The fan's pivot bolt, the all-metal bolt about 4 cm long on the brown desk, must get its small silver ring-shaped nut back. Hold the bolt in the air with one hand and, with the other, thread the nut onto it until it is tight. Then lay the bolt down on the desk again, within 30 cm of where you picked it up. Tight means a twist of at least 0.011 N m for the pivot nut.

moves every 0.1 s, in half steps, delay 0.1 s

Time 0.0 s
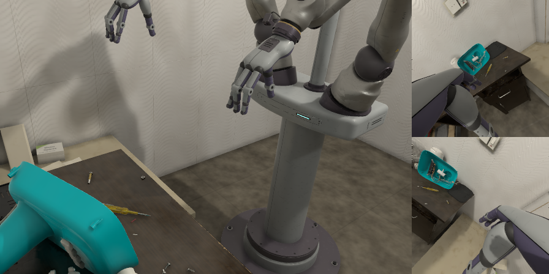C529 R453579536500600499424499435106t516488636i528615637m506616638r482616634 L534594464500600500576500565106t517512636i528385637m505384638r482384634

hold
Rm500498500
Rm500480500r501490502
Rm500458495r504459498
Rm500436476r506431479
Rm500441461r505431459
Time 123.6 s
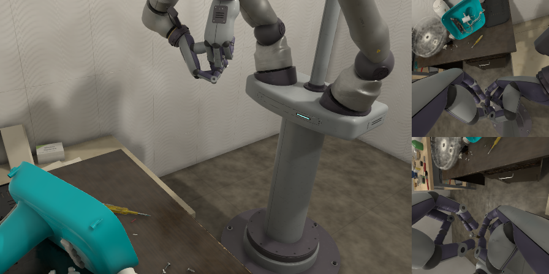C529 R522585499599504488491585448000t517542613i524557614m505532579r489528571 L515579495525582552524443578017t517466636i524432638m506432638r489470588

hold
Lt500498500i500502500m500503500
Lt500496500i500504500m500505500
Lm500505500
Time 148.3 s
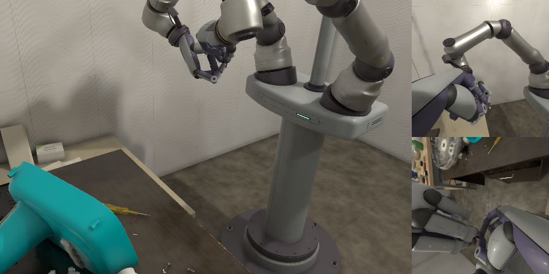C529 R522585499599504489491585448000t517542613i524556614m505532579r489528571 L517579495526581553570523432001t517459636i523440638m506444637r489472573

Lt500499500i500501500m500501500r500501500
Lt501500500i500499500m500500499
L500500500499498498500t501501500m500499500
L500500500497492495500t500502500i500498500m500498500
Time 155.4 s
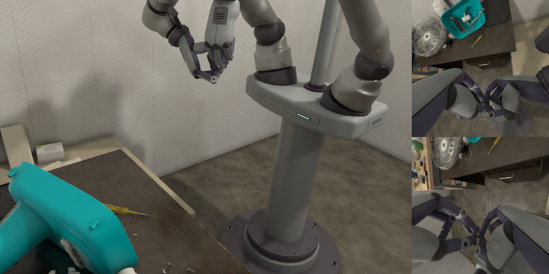C529 R522585499599504488491585448000t517542612i524557614m506532579r489528571 L516580495525581552524442578003t517459638i523440638m506440638r489469588

Lt501492497i500504498m500501498r500501495
Lt500494499i500503499m500500499
Lm500501499r500501495
Rt500503497 Lr500501495
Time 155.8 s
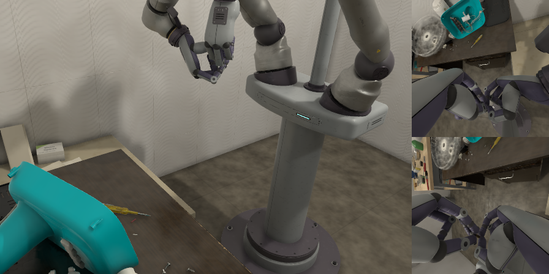C529 R522585499599504488491585448000t518542612i524557614m505532579r489528571 L516580495525581552524442578002t517458637i523440638m506440638r489470583

Rt500502498i500498500m500500501 Lr500501495
L500500500499504503500
Rm500500502r500500501 L500500500502508506500t500495498r500500497
L500500500508524516500
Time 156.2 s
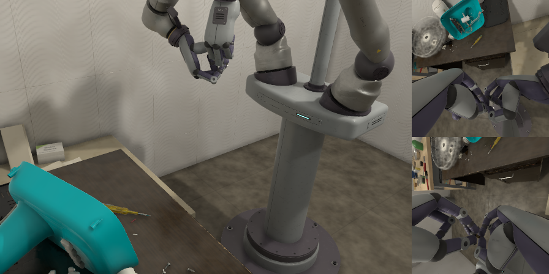C529 R522585499599504488491585448000t517542613i524557614m506532580r489528571 L516580495525582552526443578002t517458637i523439638m505440637r489471578

L502500499515546529500r500500498
L502498499519566543500i500504498m500502499
L503498501526580552500t501494498r500500498
L503498501528586556500m500503499r500500498
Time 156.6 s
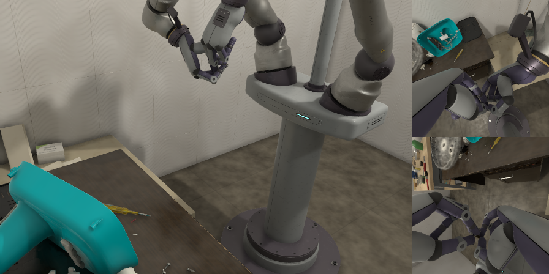C529 R522585499599504488491585448000t517542613i524557615m506532581r489528572 L516580495526581552565446553001t516458637i523440638m505440637r489471576

L502498499528588559500r500500497
L502500499528588559500
L502500499529588557500
L500498500529588557500
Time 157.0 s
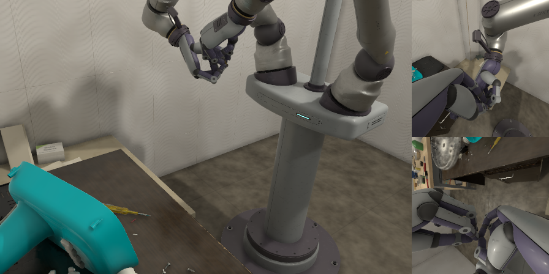C529 R522585499599504488491585448000t517542613i524557614m505532581r489528572 L517579495526581552597477489001t517457636i523440638m505440638r489471573

L502498499528586556500
L502500499524572546500
L502500499520552533500
Rt500503497i500498499 L502500499511528517500
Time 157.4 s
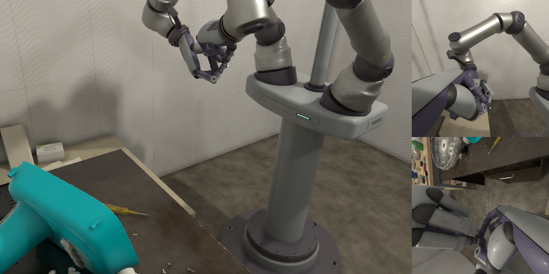C529 R522585499599504488491585448000t517542613i524557614m506532581r489528572 L517579495525582552576517437001t517457636i523440638m505440638r489471573

hold
Rm500500499r500500499 L501500502
Rt500504497 Lt500496499i500503499m500502499
Ri500497499m500500498 Lr500500502
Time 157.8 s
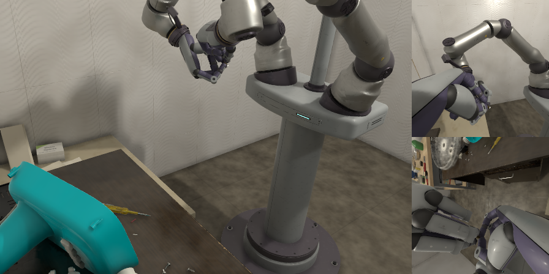C529 R522585499599504489491585448000t517542613i524557614m505532580r489528571 L517579495525581553570522432001t517457636i523440638m505440638r489471573

Lt500497499i500502499m500501499
Lt500499500i500501500m500501500r500500501
Rt501504496 Lt500500499i500499500m500499500r500500499
L500500500499498498500t500501500i500499500m500499500
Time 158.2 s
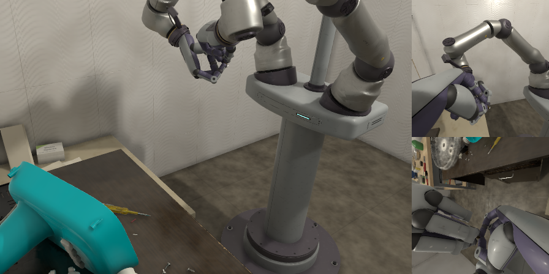C529 R522585499599504488491585448000t517542613i524557614m506532579r489528571 L517579495526581553570522432002t517458637i523439638m505440638r489471575

Rt501505496 L500500500498492494500t500502500i500498500m500498500
L500498500493478486500t500502500i500497500m500497500
Ri500497498 L498498501488462475500t500505500i501494500m500493500r500500502
L498500501481440462500m500492500r500500508
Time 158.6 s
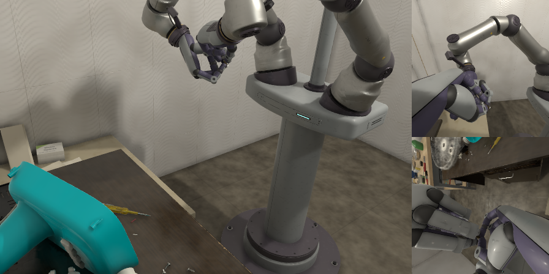C529 R522585499599504488491585448000t517542613i524557614m506532579r489528571 L517579495526581553579514440007t516460637i524436638m506437638r489471574

L497500499475422449500t500504500m500496500r500499509
L500498500472412444500r500498509
L497500499470412445500r500498507
L497500499469412444500r500499505
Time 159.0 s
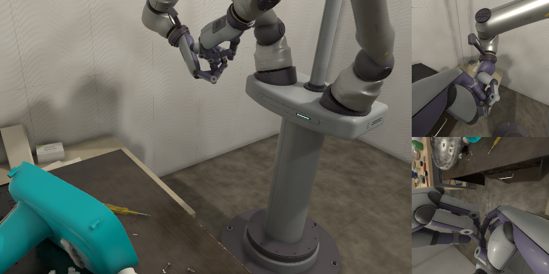C529 R522585499599504489491585448000t517542613i524557614m505532579r489528571 L517579495526580554596474493016t516465636i524432638m505431638r489470584

L496500501471410443500r500500503
L497500499469410444500r500500502
L497502499469412444500
L497502499475428452500
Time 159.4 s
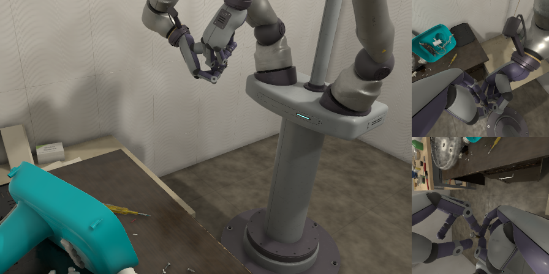C529 R522585499599504489491585448000t517542613i524557614m505532579r489528571 L516579495525581553561444557017t516465636i524432638m506432638r489470588

L497500499481442462500
L500500500490468478500
L499502503494490492500
hold
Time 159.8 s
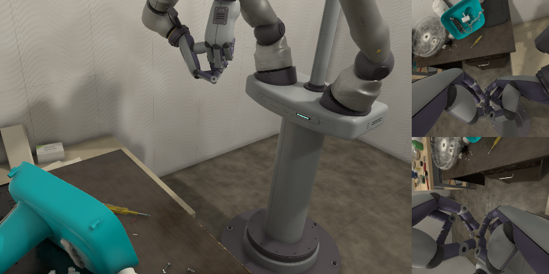C529 R522585499599504488491585448000t517542613i524557614m506532579r489528571 L516579495524582552524443578017t516465636i524432638m506432638r489469588

L500502500
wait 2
Lt500496500i500504500m500505500
hold
Li500504500m500505500
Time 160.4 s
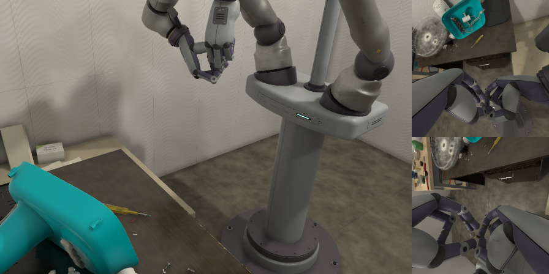C529 R522585499599504488491585448000t517542613i524557614m505532579r489528571 L516580495525582552524443579015t516464636i524433638m506433638r489469588

Lt500496500i500505500m500505500
Lm500505500
Lt500501500i500505500m500505500
Rt501503497i500498500 Li500505500m500505500
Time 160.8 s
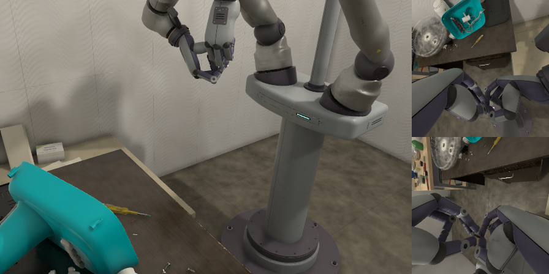C529 R522585499599504488491585448000t517542613i524557614m505532579r489528571 L516580495525582552524443579005t517460637i523439638m505440638r489469588

Rm500500501 Lt500498499i500501499m500501499
Rm500500502 Lt501492498i500501499m500501499r500501497
Rr500500501 Lt501490498r500502495
Lt500493498i500502499m500502499
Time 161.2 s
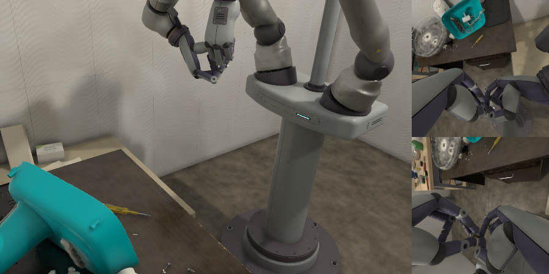C529 R522585499599504488491585448000t517542613i524557614m505532580r489528571 L516580495525582552524443579003t517460636i523440638m506442638r489470588

Lt500495499i500503499r500501495
L500500500501502502500i500504499r500501495
L500500500501504502500r500501495
L500500500506516508500m500503499r500501495
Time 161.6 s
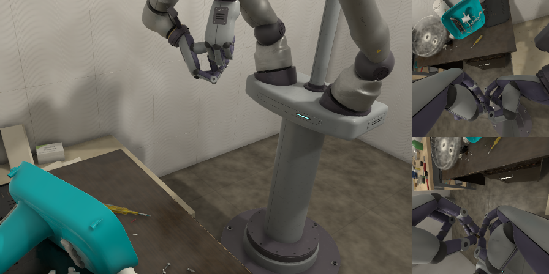C529 R522585499599504488491585448000t518542613i524557615m506532581r489528572 L516580495525582552525443578001t517458636i523439638m506442638r489471581

L500500500512534521500t500495499i500504499r500501495
L502498499518554536500
L501498502524574549500t500494498r500500497
L503498501528586556500
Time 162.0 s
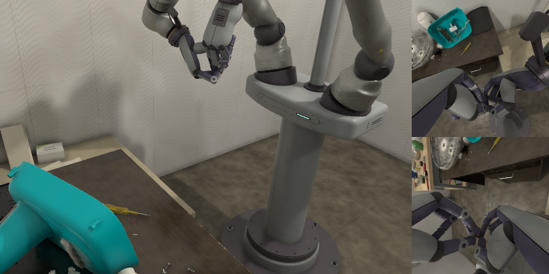C529 R522585499599504488491585448000t518542613i524557615m505532581r489528572 L516580495526581552550443565001t517459637i523440638m506442638r489473575

L502500499528588559500i500504498r500499498
L502500499528586559500
L502498499529588557500
L500498500529588557500
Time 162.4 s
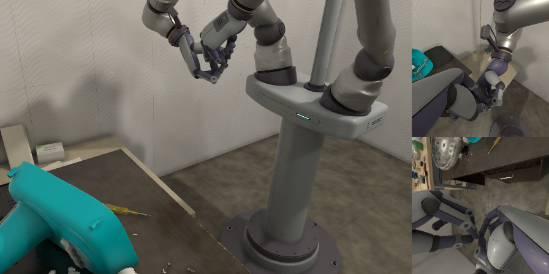C529 R522585499599504488491585448000t517542613i524557615m505532581r489528572 L516580495526581552594467506000t517458636i523440638m506442638r489472573

Rt500503497 L500500500530590559500
Rr500500499 L502500499528580551500
Ri500497499m500500499 L503500498521562539500
L503500501514540524500
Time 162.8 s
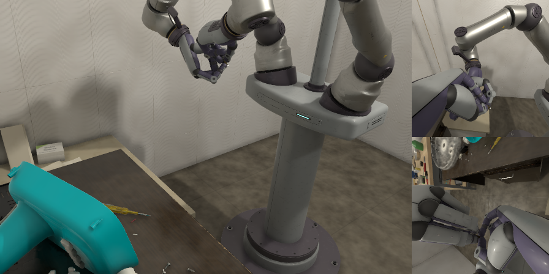C529 R522585499599504488491585448000t517542613i524557615m505532581r489528572 L516579495525581552583510444000t517458636i523440638m506442638r489472573

Rm500500498
Rt501504496i500497498 L501500502504504502500
L502500499
Lt499496499i500503499
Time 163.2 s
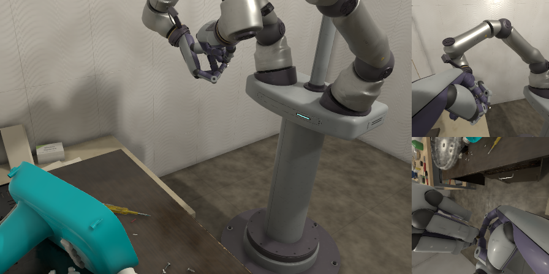C529 R522585499599504489491585448000t517542613i524557614m506532579r489528571 L517579495525581553570523432000t517458636i523440637m506442638r489472573

L500500500499500498500t500498499i500502499m500501499
Lt501500500i500499500m500501500
L500498500499498498500t500501500m500499500
L500498500499496498500t500501500i500498500m500498500
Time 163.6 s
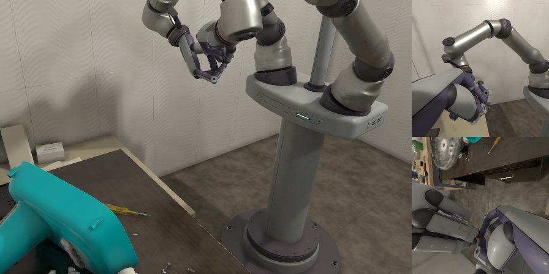C529 R522585499599504488491585448000t517542613i524557614m505532579r489528571 L517579495526581553570522432002t517459636i523440637m506442638r489472573

L500500500496486491500t500502500i500498500m500497500
L498500501491470480500t500503500i500497500m500497500
L498500501483450468500t500505500i501494500m500490500r500500506
L498500501477430455500r500499510
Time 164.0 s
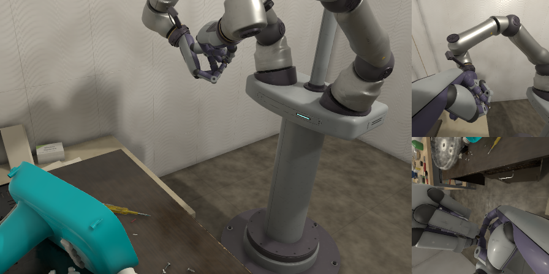C529 R522585499599504488491585448000t517542613i524557614m506532579r489528571 L517579495526581553579514440007t517461637i523437638m505439638r489472573

L500498500474416448500m500495499r500498510
L498498501472412444500r500498509
L498500501469410444500m500501500
L497500499469412444500r500499504
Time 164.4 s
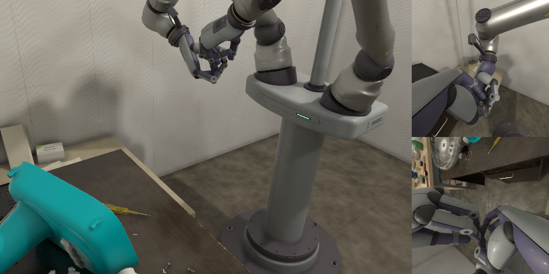C529 R522585499599504489491585448000t518542613i524557614m505532579r489528571 L517579495526580554596473494017t517465637i524432638m506431638r489470584

L497500499470412445500
L496502501472414444500
L497500499472420449500r500500501
L497502499477432455500
